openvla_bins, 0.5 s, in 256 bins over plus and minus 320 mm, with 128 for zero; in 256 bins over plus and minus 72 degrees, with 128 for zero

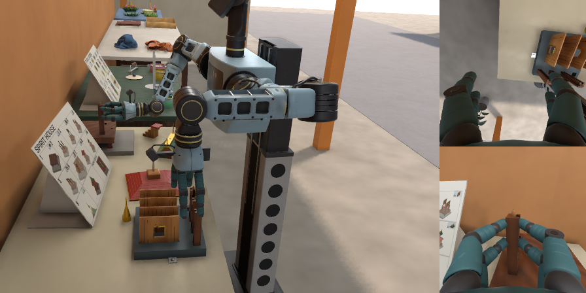R -483 -144 1709, -94 9 -32, -33 -40 86, 12, tips 19 -14 130, 19 14 130, -19 14 130, -19 -15 130. L -77 115 955, -6 91 40, -26 -41 88, 112, tips 19 66 131, 19 -66 131, -19 -66 131, -19 66 131. Base. Camera 1500, 6 -91 -40

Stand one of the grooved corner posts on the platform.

128 131 129 128 128 128 0 128 128 128 128 128 128 128 128 128 128 128 128 128 128 128 128 128 128 255 128 128 128 128 128 128 128 128 128 128 128 128 128 128 128
